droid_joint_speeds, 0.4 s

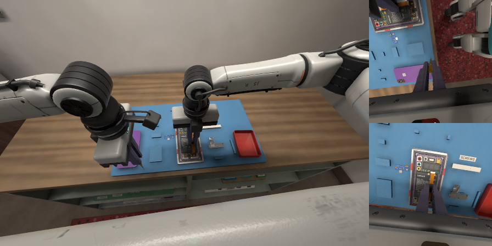R joints 86 27 -99 109 -97 81 -95, 390 -73 45, 0 0 -100, -4 -100 0, 9. L joints 82 36 -82 130 87 -96 0, 314 108 113, 0 -1 -100, -100 5 0, 10. Torso joints 408. Base. Head -8 54. Camera 141 -10 507, 58 -8 -81, -13 -99 0

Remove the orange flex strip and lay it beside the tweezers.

[0.04, 0.11, 0.06, -0.36, 0.11, 0.03, -0.47, 1.00, 0.00, 0.00, 0.00, 0.00, 0.00, 0.00, 0.00, 1.00, 0.000, 0.000, 0.000, 0.000, 0.00, 0.00]
